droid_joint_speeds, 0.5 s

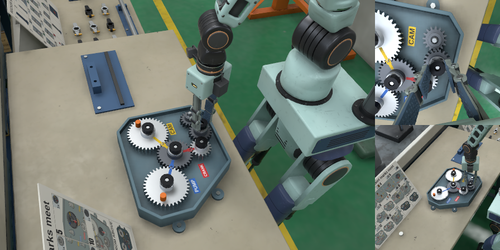R joints -12 9 -20 145 6 26 -127, 299 -32 101, 0 0 -100, -91 -41 1, 31. Torso joints 405. Base. Camera 605 551 828, -27 -60 -75, -94 34 7

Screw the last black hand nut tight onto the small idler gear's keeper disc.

[0.00, 0.00, 0.00, 0.00, 0.00, 0.00, 0.00, 0.87, 0.000, 0.000, 0.000, 0.000]
